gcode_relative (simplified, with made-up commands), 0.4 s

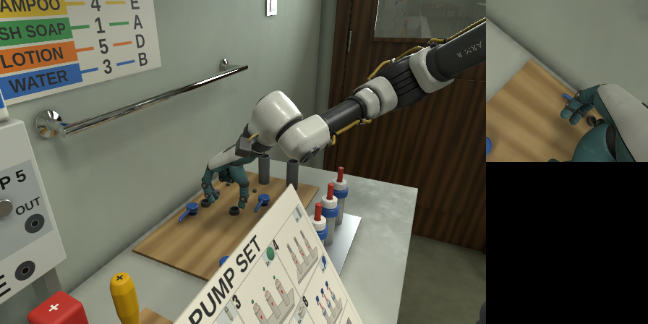R 382 -545 128, 0 0 -100, 61 -79 0, 53, tips 15 13 124, 24 81 125, 6 81 126, -10 40 66, -21 39 60. Base. Camera 621 39 515, -39 -81 -43, -90 44 -3

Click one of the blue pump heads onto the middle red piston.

G91 G1 X16.8 Y-76.2 Z-28.5 A0.0 B0.0 C0.0 S53.2
